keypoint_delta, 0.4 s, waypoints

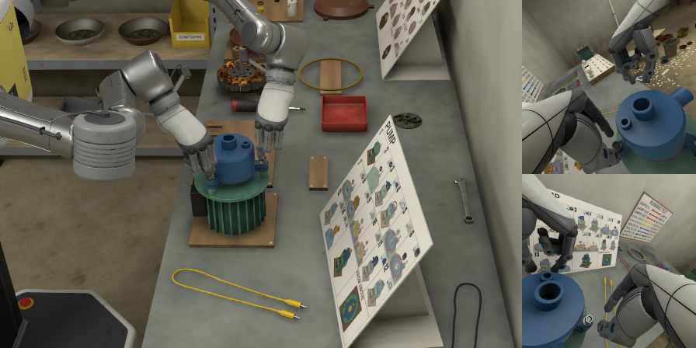R -163 1046 1452, 10 99 7, 65 -1 -76, 6, tips 16 34 133, 17 65 134, 7 47 80, -11 43 71. L -39 1055 1526, -12 99 2, 15 0 99, 10, tips 15 -31 134, 17 -68 136, 6 -47 80, -11 -44 72. Base. Camera 1246, -2 59 81, 100 4 0

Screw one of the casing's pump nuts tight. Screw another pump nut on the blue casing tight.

R510509517498499505504499498t499500501i500503501m500499500 L501501500499500496500500505t500498500i500500499m501500500r500500499 B500500500
